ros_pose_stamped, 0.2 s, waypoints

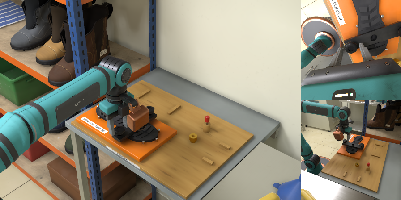R 434 124 89, 0 0 -100, 100 7 0, 51. Camera -135 -809 981, 49 65 -58, 79 -61 -1
pose: {position: {x: 0.4343, y: 0.1236, z: 0.0894}, orientation: {x: 0.683, y: 0.730, z: 0.002, w: 0.001}}
gripper: {position: 0.0511}

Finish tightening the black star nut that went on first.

pose: {position: {x: 0.4381, y: 0.1246, z: 0.1165}, orientation: {x: 0.682, y: 0.732, z: 0.001, w: 0.002}}
